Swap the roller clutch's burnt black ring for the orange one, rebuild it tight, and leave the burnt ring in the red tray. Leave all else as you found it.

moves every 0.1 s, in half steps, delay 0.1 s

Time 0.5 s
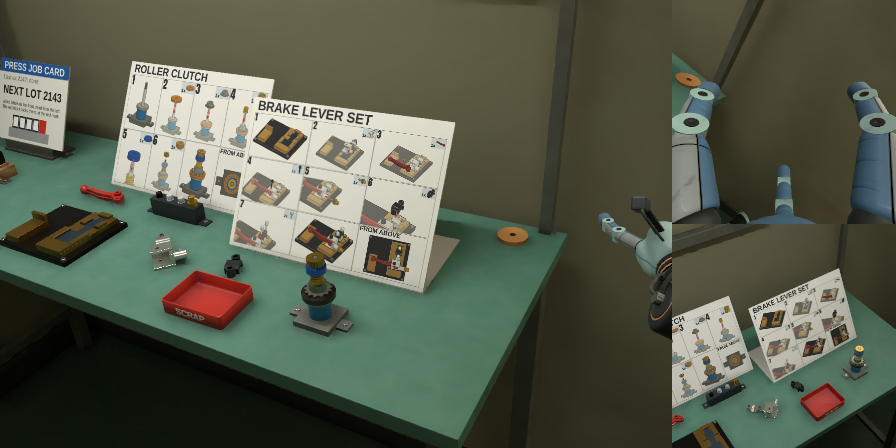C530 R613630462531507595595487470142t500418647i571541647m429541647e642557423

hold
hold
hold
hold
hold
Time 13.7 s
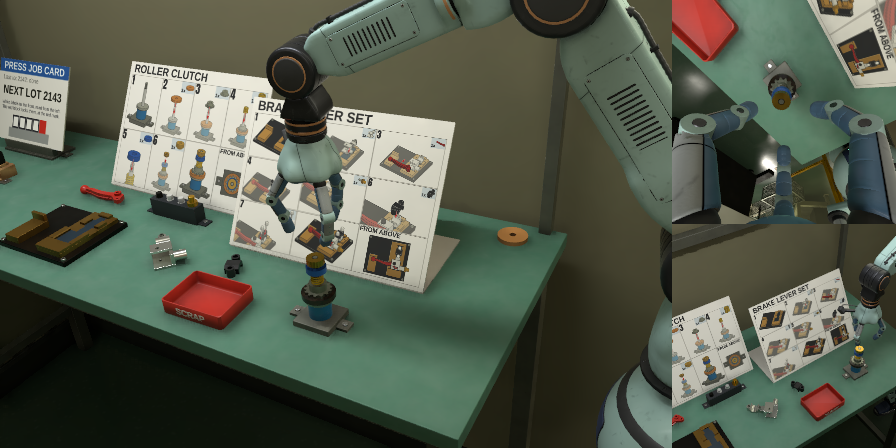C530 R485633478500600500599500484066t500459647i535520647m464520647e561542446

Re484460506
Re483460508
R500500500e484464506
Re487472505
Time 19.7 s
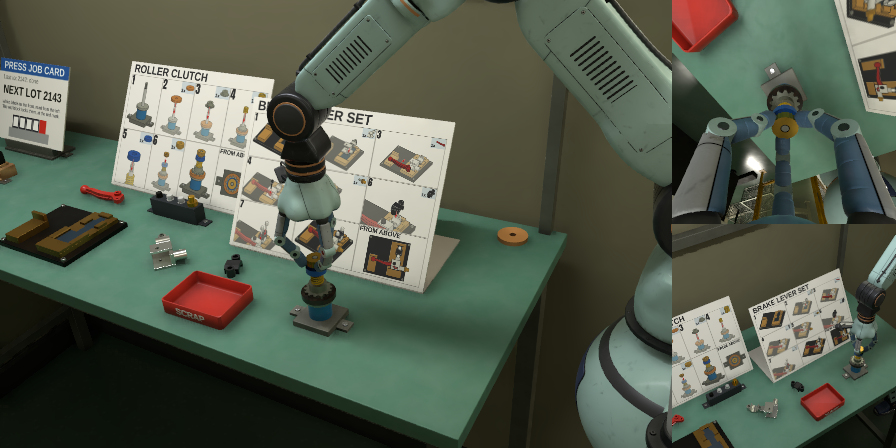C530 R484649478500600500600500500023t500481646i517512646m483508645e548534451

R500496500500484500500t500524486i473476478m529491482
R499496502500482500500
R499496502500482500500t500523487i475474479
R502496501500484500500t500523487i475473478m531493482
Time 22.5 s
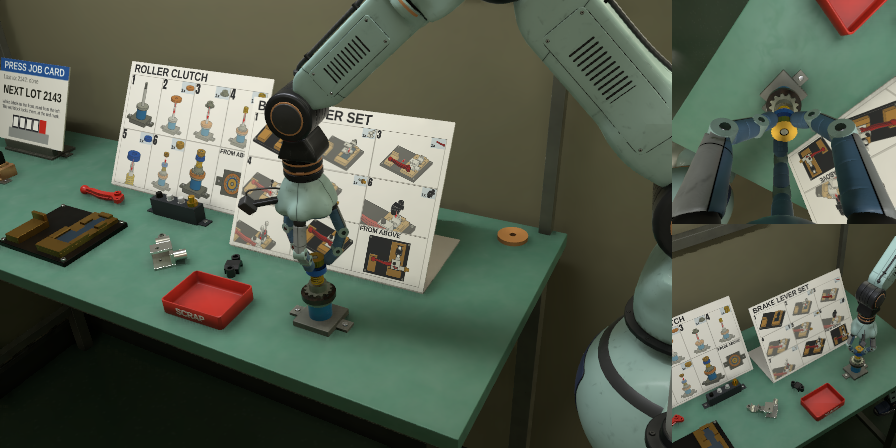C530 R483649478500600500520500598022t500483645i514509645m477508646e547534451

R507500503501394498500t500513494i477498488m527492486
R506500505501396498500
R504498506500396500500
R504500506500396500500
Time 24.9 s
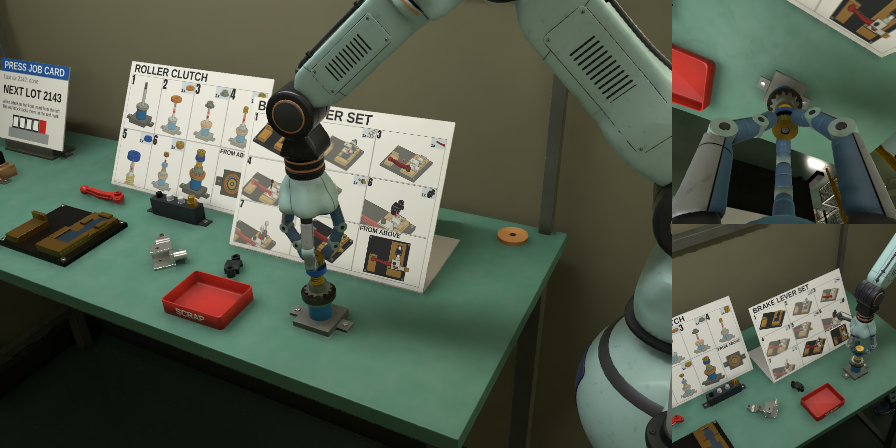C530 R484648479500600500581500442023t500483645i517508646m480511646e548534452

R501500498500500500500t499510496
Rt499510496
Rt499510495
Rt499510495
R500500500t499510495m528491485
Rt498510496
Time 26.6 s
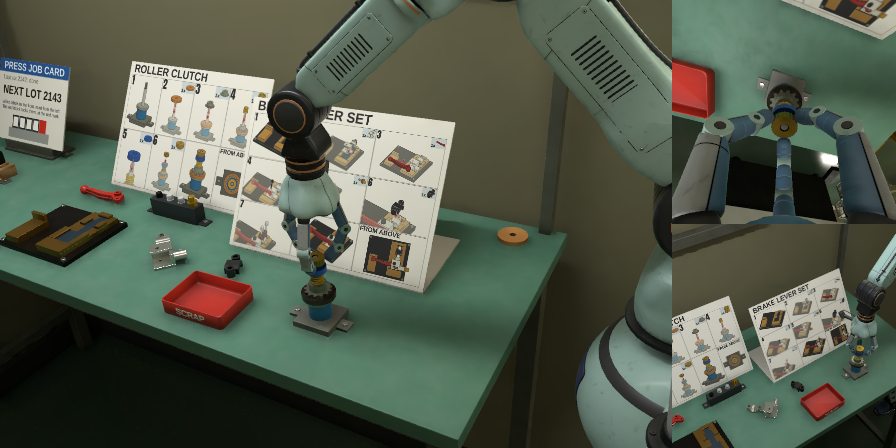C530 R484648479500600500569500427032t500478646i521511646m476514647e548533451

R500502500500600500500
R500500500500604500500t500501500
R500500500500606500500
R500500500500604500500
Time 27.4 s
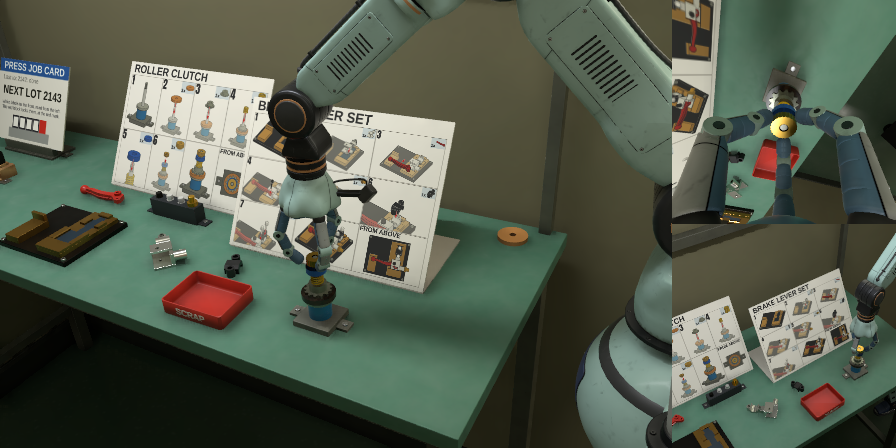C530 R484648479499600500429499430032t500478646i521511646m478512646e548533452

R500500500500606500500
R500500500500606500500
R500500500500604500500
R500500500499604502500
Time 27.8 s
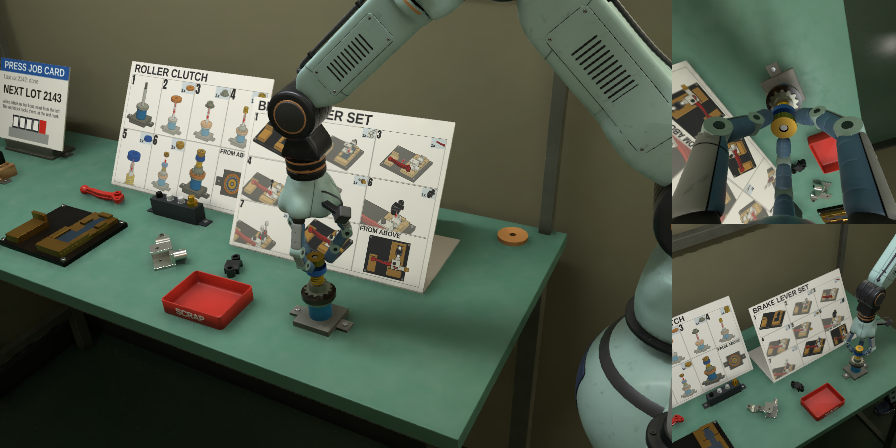C530 R484648479500600500400500503031t500478646i521511646m478512646e548533451

R500500500499606502500
R500500500498604499500
R500500500498604499500
R500500500500606500500
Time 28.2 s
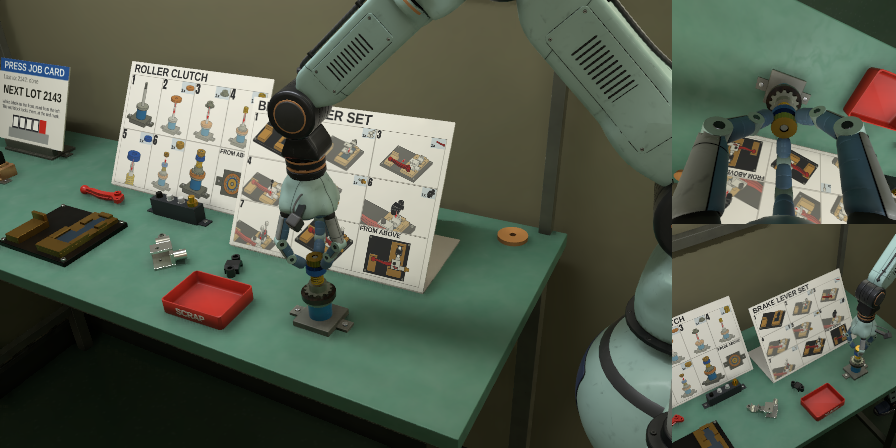C530 R484648479500600500433500574031t500478646i521511646m478512646e548533451

R500500500502606501500t500498500i501501500
R500500500499606502500
R500500500499606502500t500498500
R500500500500606500500t500498500
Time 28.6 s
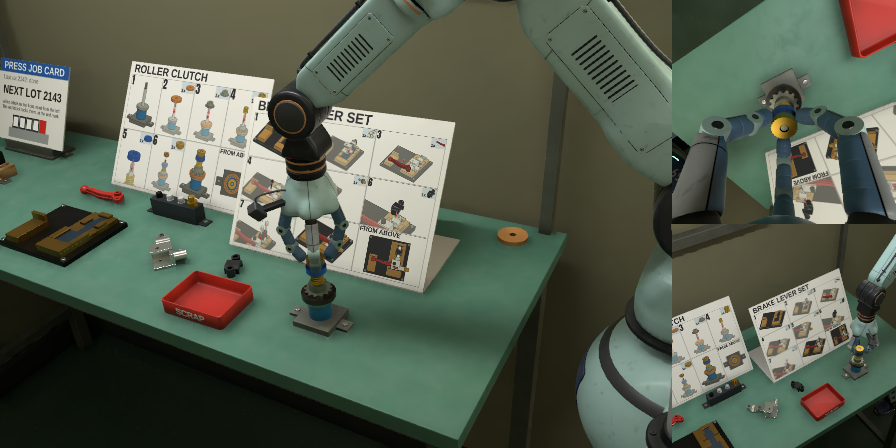C530 R484648479500600500506500600033t500476646i521512646m478512646e548533451

R500500500500606500500i501501501
R500500500500606500500t500499501
R500500500500604500500
R500500500500604500500m500501500
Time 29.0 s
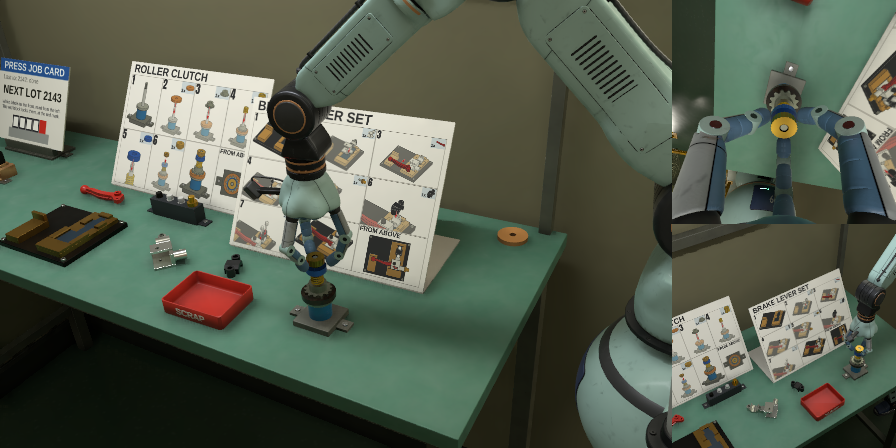C530 R484648479500600500577500564035t500475646i522513647m478512646e548533451

R500500500500606500500
R500500500500604500500
R500500500500576500500
R500500500500534500500
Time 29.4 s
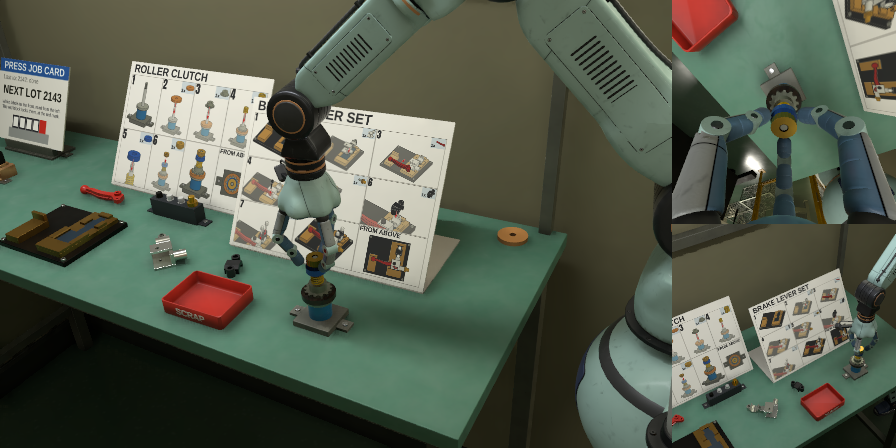C530 R484648479500600500599500488035t500475647i523513647m478513646e548534451

hold
hold
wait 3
R498502499
hold
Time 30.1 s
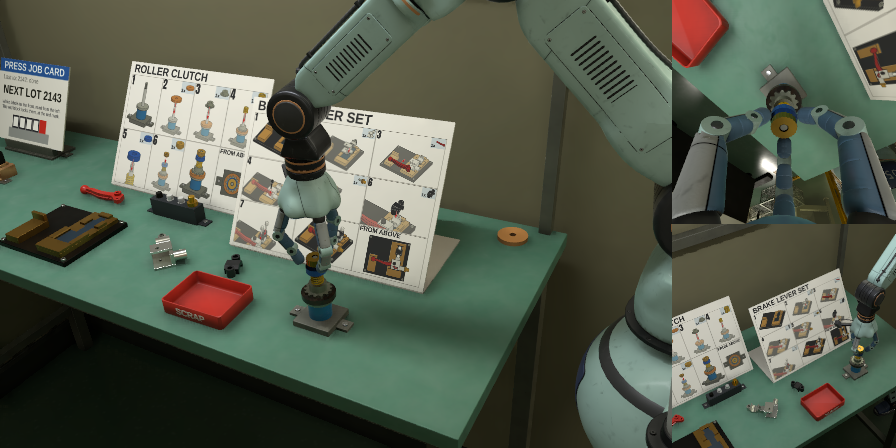C530 R484648479500600500599500485035t500475647i523513647m478513646e548534451

hold
Rt500502500i499499500m501499500
Rt500506500i495498500m504497500
R500500500500496500500
R500500500500488500500t500505500i495498500m504498500
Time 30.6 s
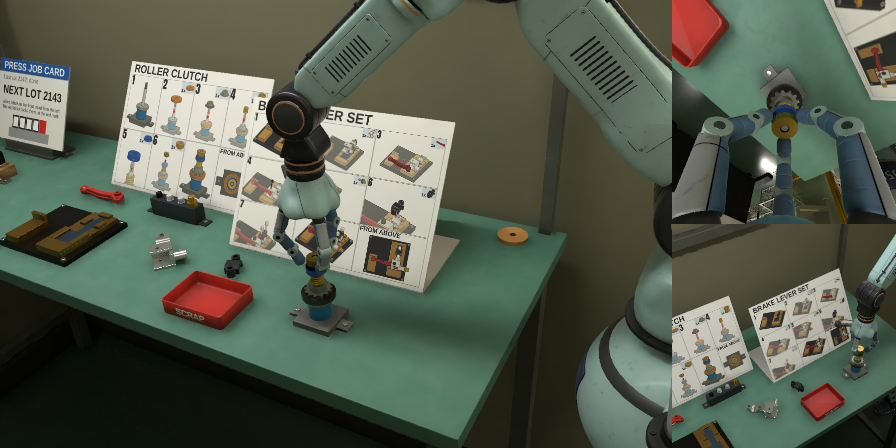C530 R484649479500600500599500485030t500478647i520512647m479512647e548534452

R500500500500478500500t500502499i499499499m501500499
R500500500500454500500t500505498i495496497m504498498
R500500500500430500500t500508496i491493495m509495496
R502500501500410500500
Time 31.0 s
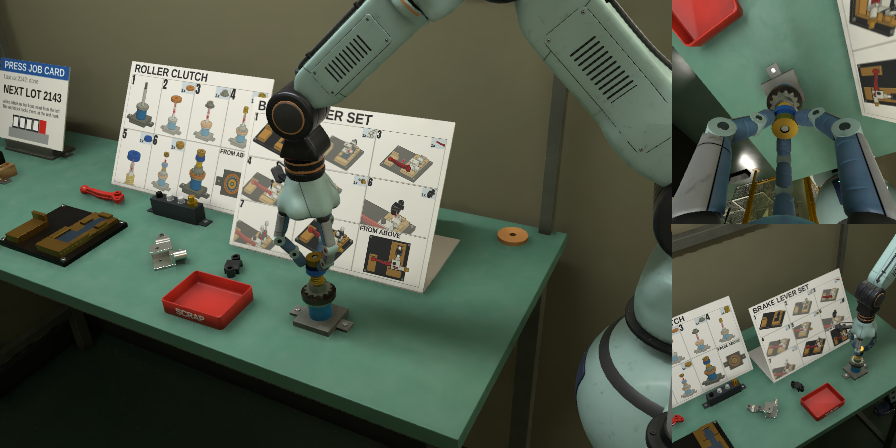C530 R484649479500600500599500512026t500480647i518512646m481511646e548534452

R502498501500398500500t500509496i490492495m511495495
R500498500500392500500t500510496i489492495m512494495
R500498500500390500500t500511495i488492494m513494494
R500498500500390500500
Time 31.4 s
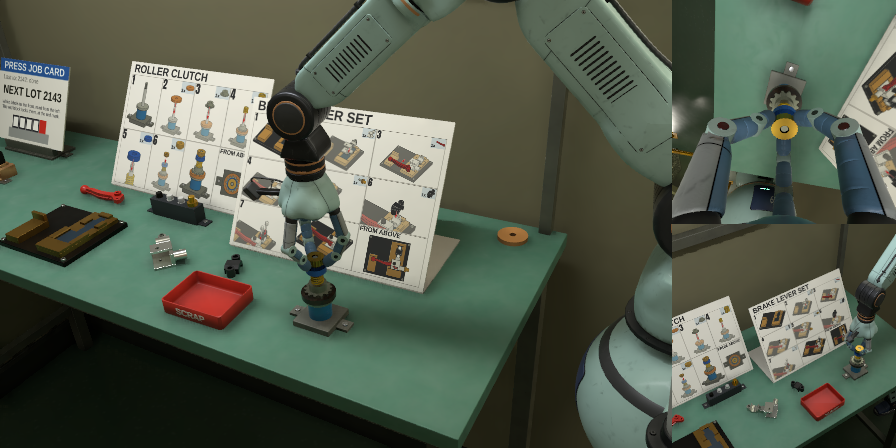C530 R484649479500600500562500578025t500480646i518511646m482510646e548534451

R500498500500392500500
R500498500500392500500
R500498500500390500500
R499498502500390500500
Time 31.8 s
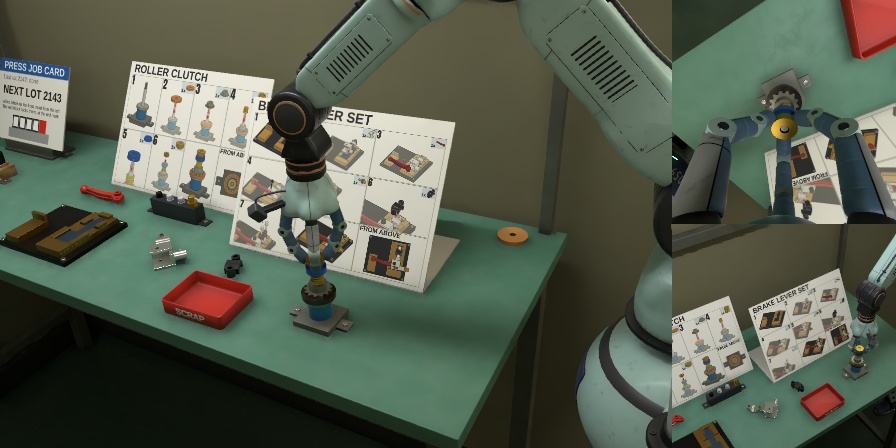C530 R484649478500600500485500599024t500481646i518511646m482510646e548534451

R499498502501390498500
R500498500501390498500
R498498499500392500500
R497498501500392500500
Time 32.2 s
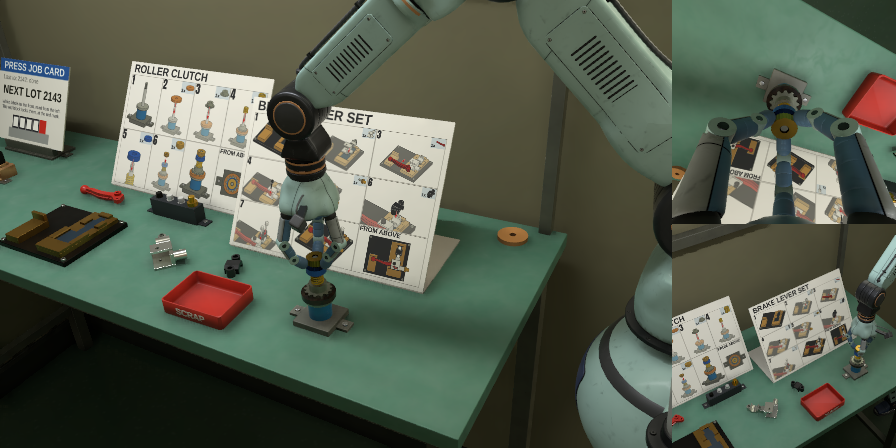C530 R484649479500600500416500555024t500480646i518511646m482510646e548534451

R498498499500390500500
R498498499500390500500
R498498499501390498500
R498498499501390498500
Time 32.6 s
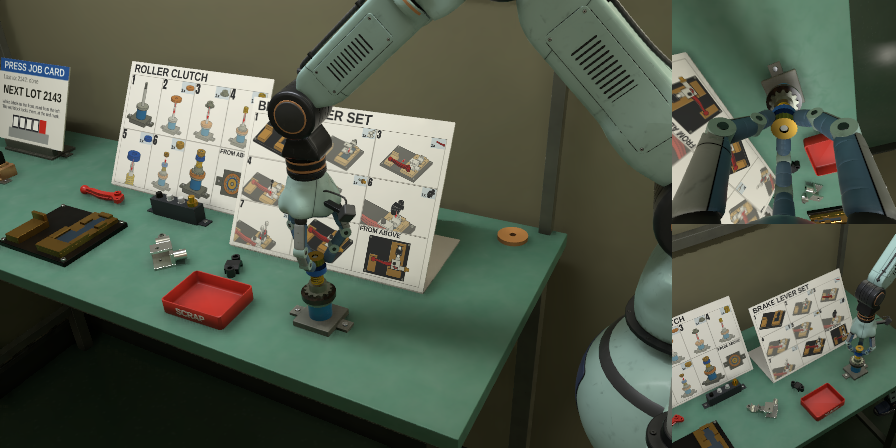C530 R484648479500600500406500465024t500480646i518510646m482510646e548534451

R498498499500390500500
R498498499500392500500
R498498499500390500500
R498498499500390500500
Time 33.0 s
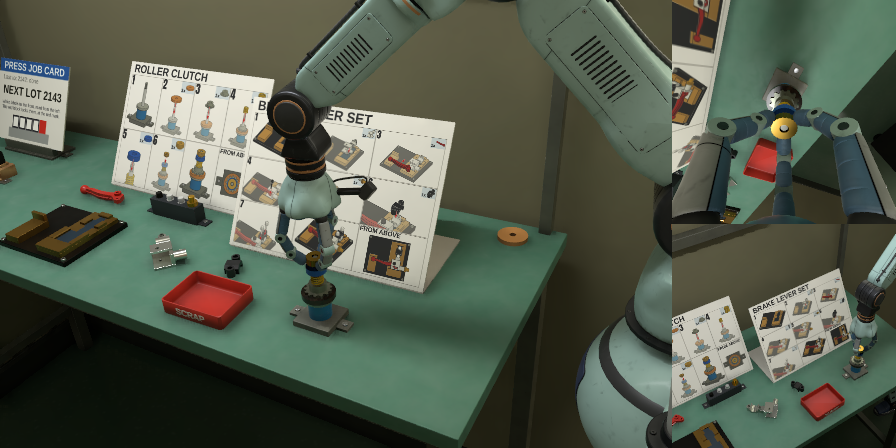C530 R484648479500600500454500411024t500480646i518510646m482510646e548534451

R501498498500392500500
R501498498500392500500
R500498500500390500500
R500498500500390500500
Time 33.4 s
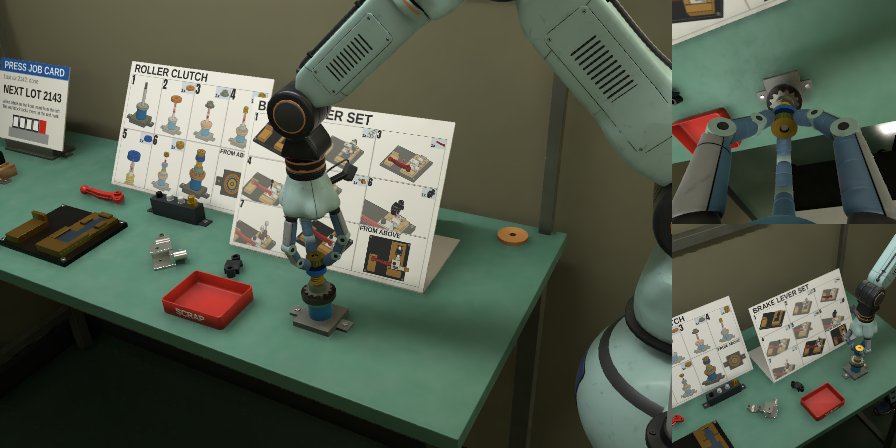C530 R484648479500600500534500406024t500480646i518510646m483510646e548533451

R501498498500398500500
R501498498500438500500
R500500500500478500500
Rt500510496i490493495m509494496
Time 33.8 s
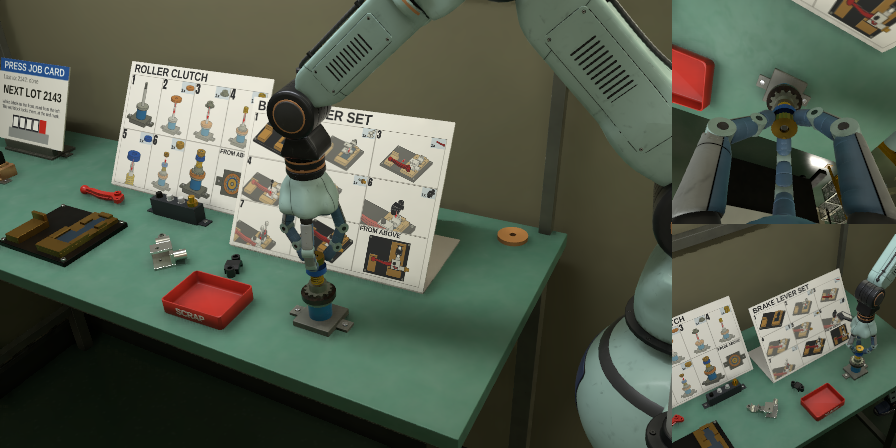C530 R484648479500600500581500441024t500480646i518510646m483510646e548534452

Rt500508497i492494496m507495497
Rt500506498i494495498m505497498
R501498498500504500500t500502499i498499499m502499499
R501498498500514500500t500499500i501501500m499501500
R500500500500540500500t500497500i502502500m497502500
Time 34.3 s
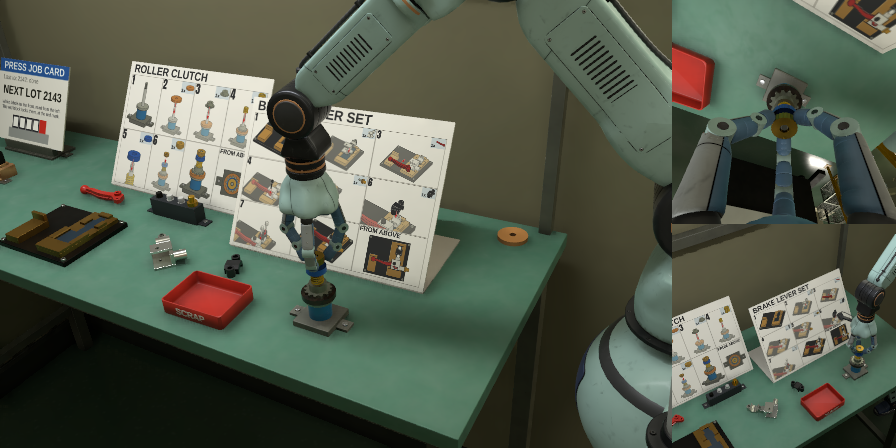C530 R484648479500600500580500440026t500480647i519510647m482510646e548534451

R500500500500566500500t500497500i503502500m497502500
R500500500500586500500
R500500500500598500500t500498500
R500500500500602500500t500498500i501501500m499500500
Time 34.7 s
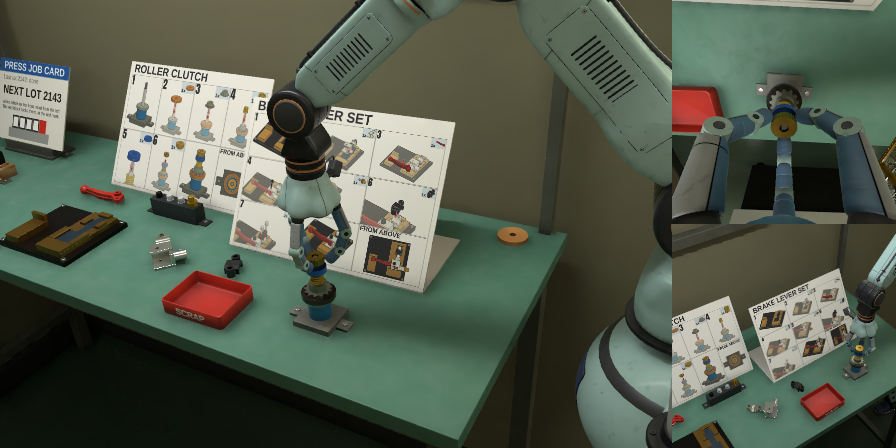C530 R484648479500600500546500411032t500476647i522512647m479512646e548533451

R500500500500602500500m499500500
R500500500500602500500
R500500500500602500500
R500500500500604500500
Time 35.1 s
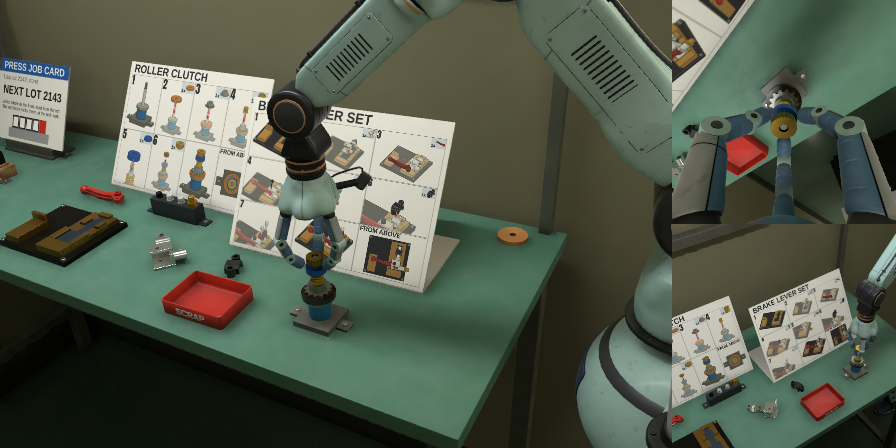C530 R484648479500600500470500404035t500474647i522513647m478512646e548533451

R500500500498604499500
R500500500498602499500
R500500500500604500500
R500500500500602500500
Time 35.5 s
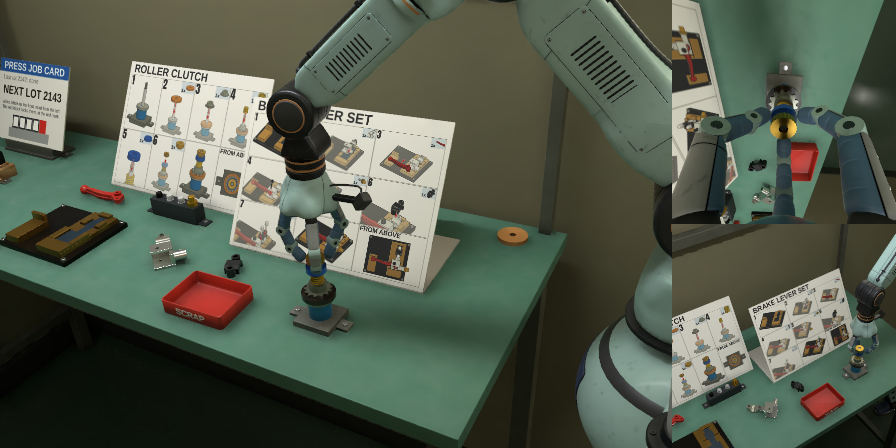C530 R484648479500600499407500462035t500474647i522513647m478512646e548534452

R500500500500602500500
R500500500500604500500
R500500500500604500500
R500500500500602500500
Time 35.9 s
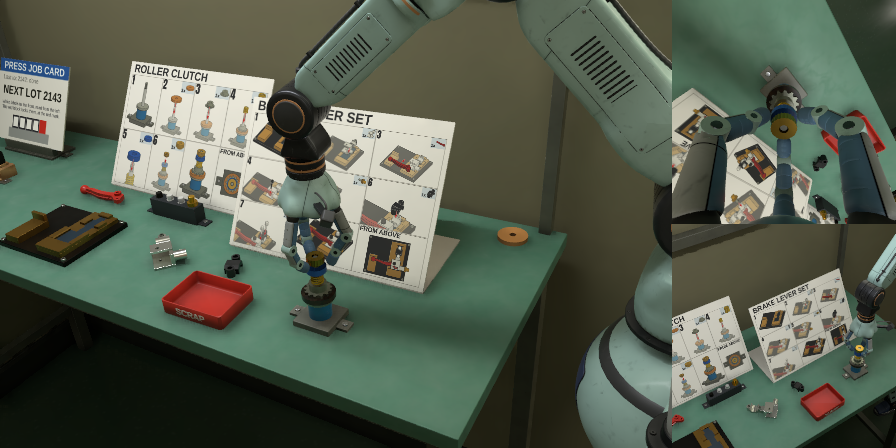C530 R484648479500600499408501539035t500474647i522513647m478512646e548534452

R500500500500602500500
R500500500500602500500
R500500500500604500500
R500500500500602500500
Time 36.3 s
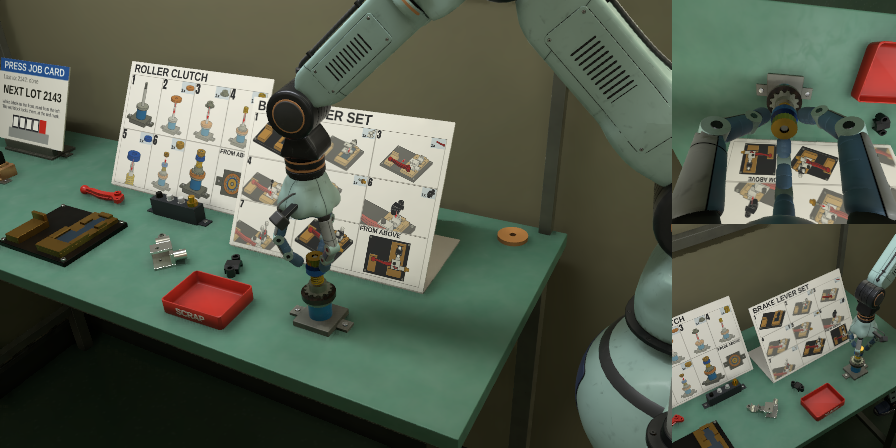C530 R484648478500600499454501589035t500474647i522513647m478512646e548534452

R500500500500602500500
R500500500502602501500
R500500500502604501500
R500500500499602502500
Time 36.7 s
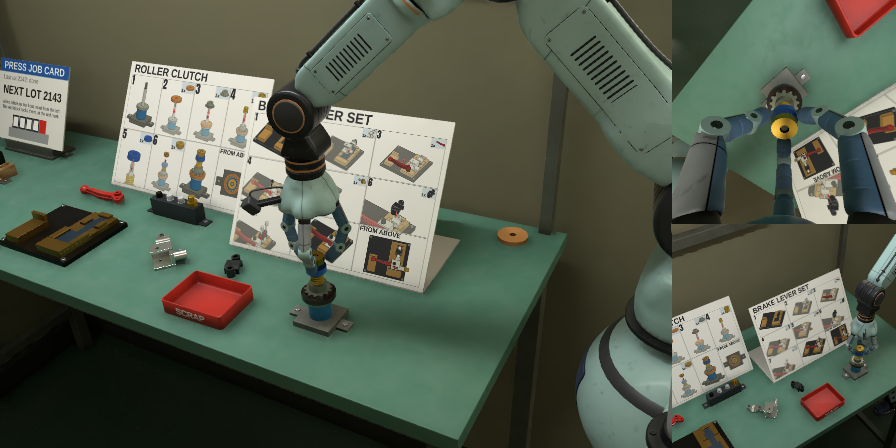C530 R484648479500600500530500596035t500474647i522513647m478512646e548534451

R500500500499602502500
R500500500500602500500
R500500500500602500500
R500500500500602500500
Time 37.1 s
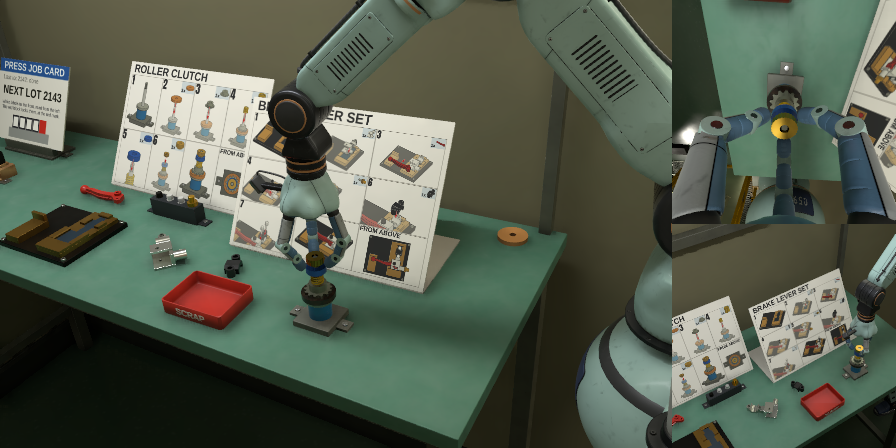C530 R484648479499600500588501547035t500474647i522513647m478512646e548533451

R500500500500596500500
R500500500500558500500
R500500500500520500500
hold
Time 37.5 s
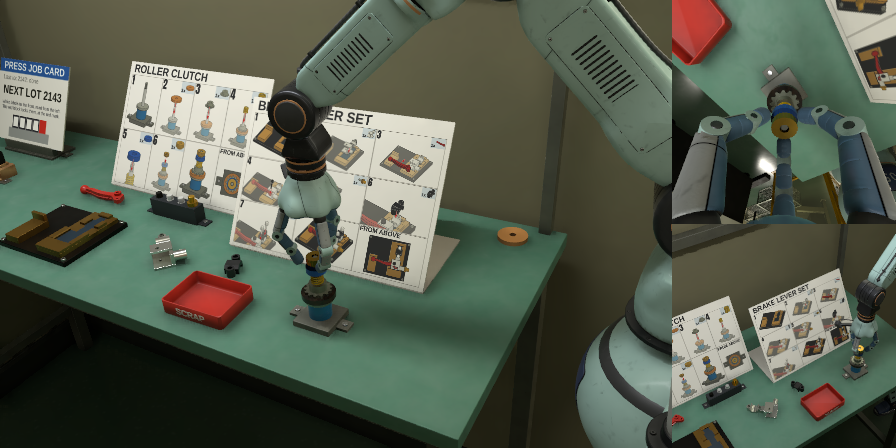C530 R484648479500600500599500484035t500474647i522513647m478512646e548533451

hold
R500500500500498500500t500506500i496498500m504498501
R500500500500494500500
R500500500500488500500t500506500i496498500m504498500
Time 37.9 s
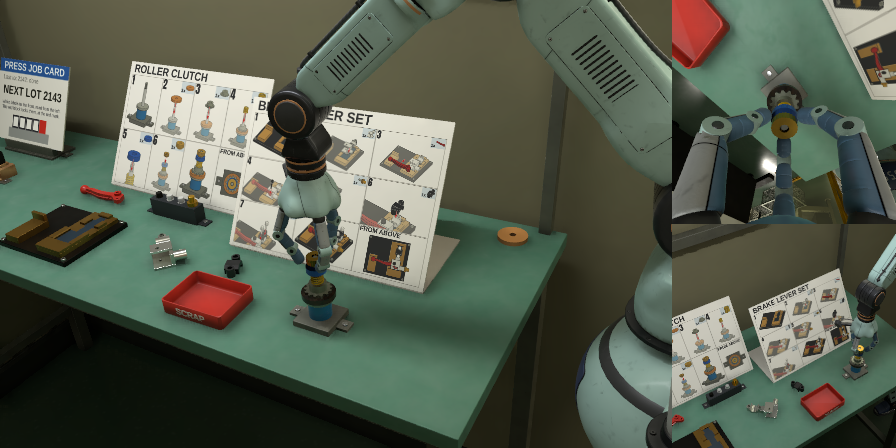C530 R484648479499600500599501484031t500477647i521512647m479512647e548533451

R500500500500478500500t500501499i499499499m502499499
R501500498501454498500t500505498i495497498m506497497
R501500498501430498500t500509496i490493495m511494495
R500500500500410500500t500512495i487492493m514493493
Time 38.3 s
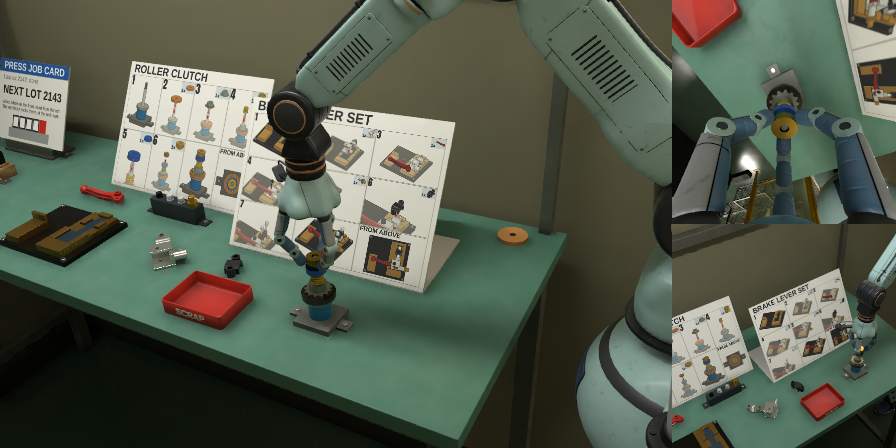C530 R484648479500600500598500519025t500480647i519511646m482510646e548533451

R500498500500398500500
R502498501500392500500i488492494
R500498500500392500500
R500498500500392500500
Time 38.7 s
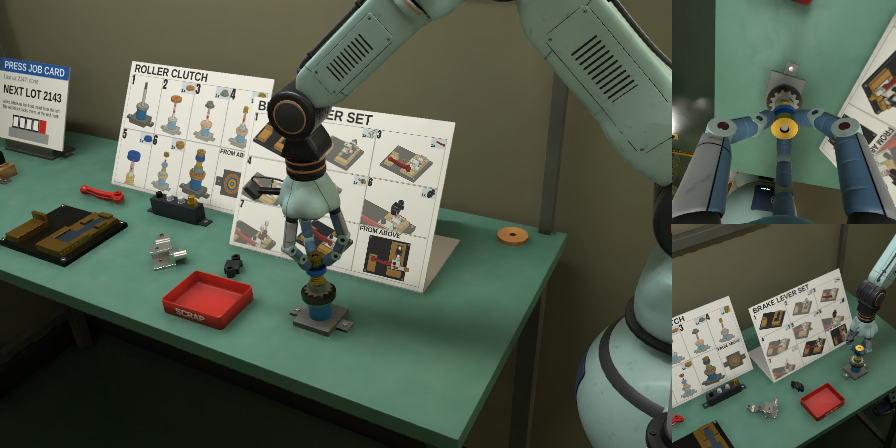C530 R484648478500600500563500578024t500480646i518511646m483510646e548533451

R500498500500390500500
R500498500500390500500
R500498500500390500500
R500498500500390500500
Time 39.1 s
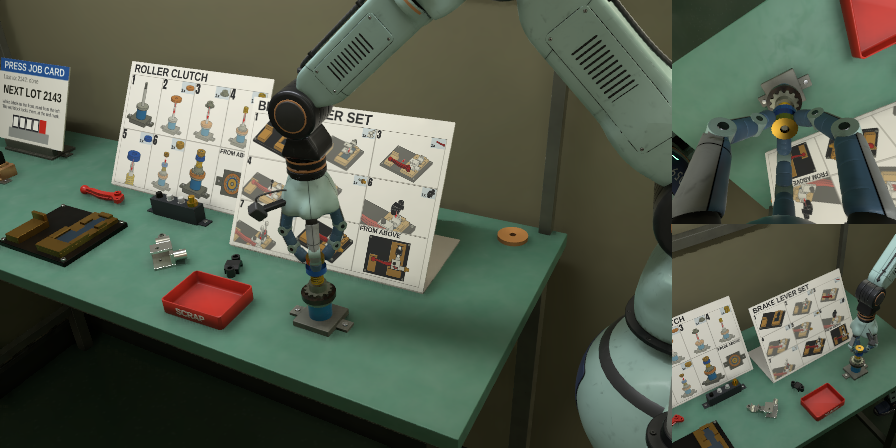C530 R484648478500600500485500599024t500481646i518511646m483510646e548533451

R500498500500390500500
R498498499500390500500
R498498499500390500500
R498498499502392501500
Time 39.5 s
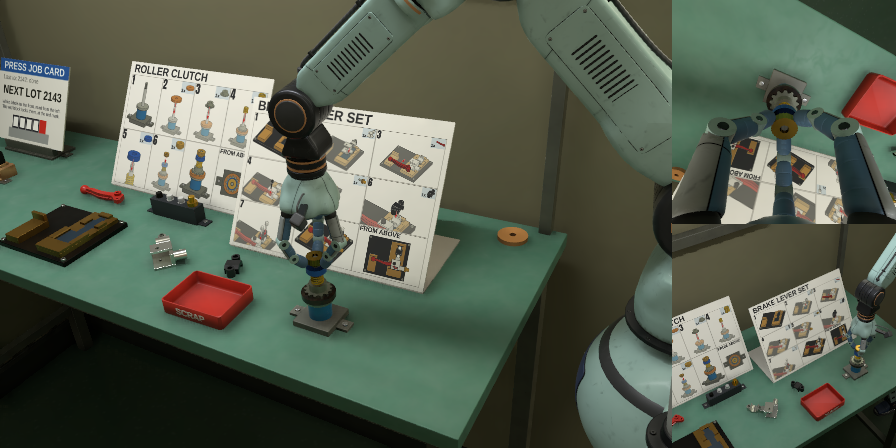C530 R484648479500600499416500555024t500480646i518510646m482510646e548533452

R498498499502390501500
R498498499501390498500
R498498499501392498500
R498498499500390500500
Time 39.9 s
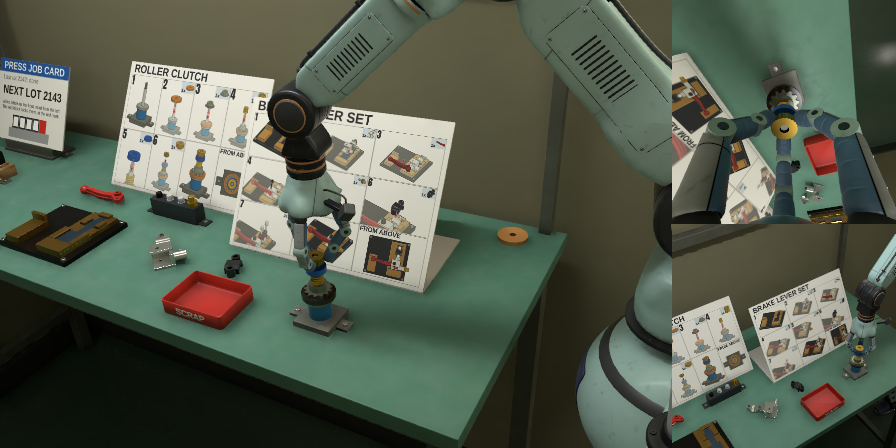C530 R484648479500600500403500476024t500480646i518510646m482510646e548533451

R499498497500390500500
R499498497500390500500
R501498498500390500500
R501498498500390500500
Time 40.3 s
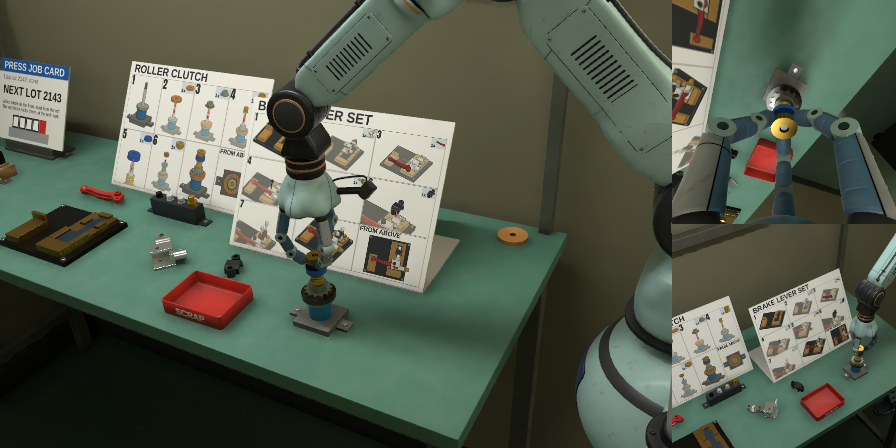C530 R484648479500600500463500407024t500480646i518510646m482510646e548533452

R501498498500390500500
R501498498500390500500
R501498498500390500500
R501498498500390500500
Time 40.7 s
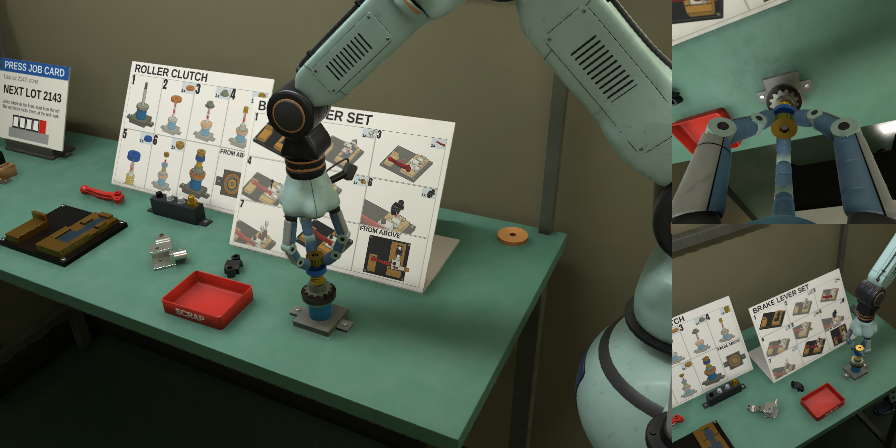C530 R484648479500600500534500406024t500480646i518510646m482510646e548533451

R501498498500398500500
R501498498500436500500
hold
hold
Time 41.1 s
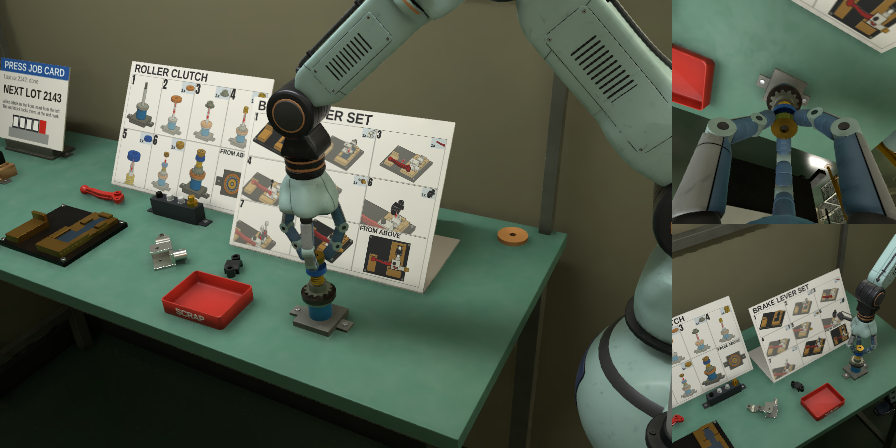C530 R484648479500600500581500441024t500480646i518510646m483510646e548533451

hold
R501498498500504500500t500505498i494496498m506497498
R501498498500514500500t500501500i499500500m500499500
R500498500500540500500t500498500i502501500m498501500
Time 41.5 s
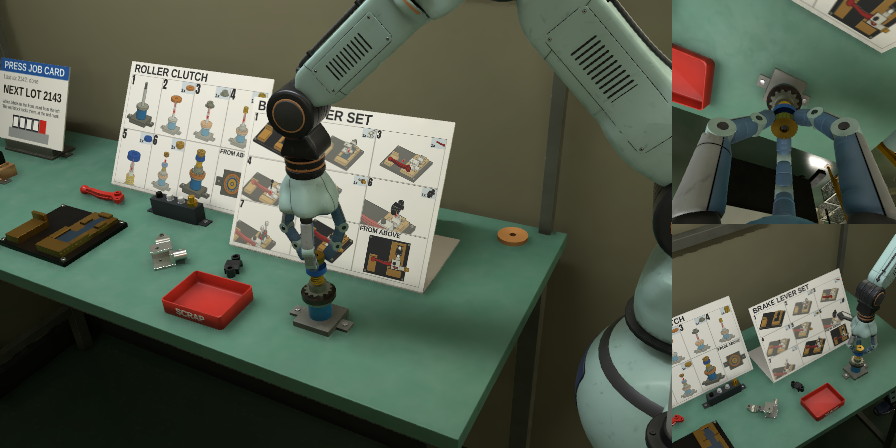C530 R484648479500600500580500439025t500480647i519510646m483510646e548533451

R502500501500566500500t500496500i503503500m496502500
R502500501500586500500
R500500500500598500500i501501500
R500500500500600500500t500498500
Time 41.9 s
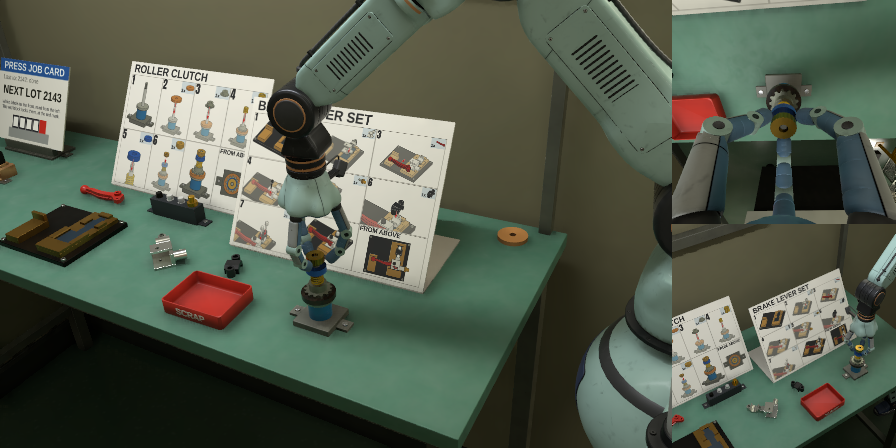C530 R484648479500600500537500407032t500476647i521512646m479512646e548533451

R500500500500604500500i501500500
R500500500500604500500m499501500
R500500500500604500500i501501500
R500500500500602500500
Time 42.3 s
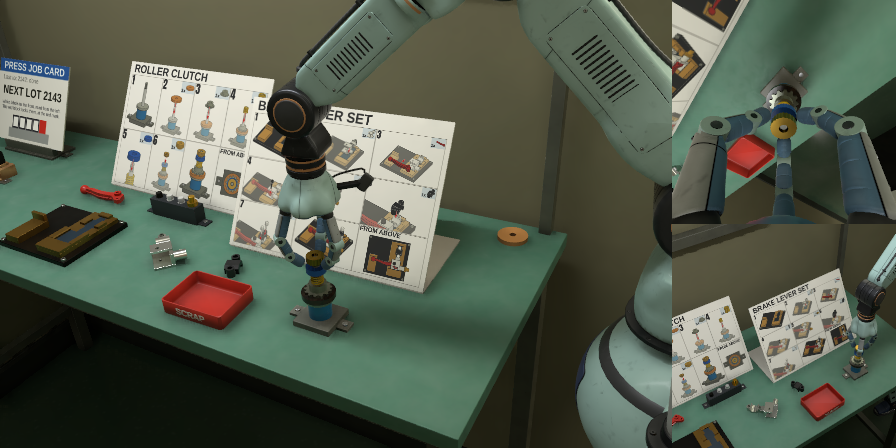C530 R484648479500600500452500413035t500474647i522512646m478513646e548533451

R500500500499602502500
R500500500499602502500
R500500500500602500500
R500500500498602499500
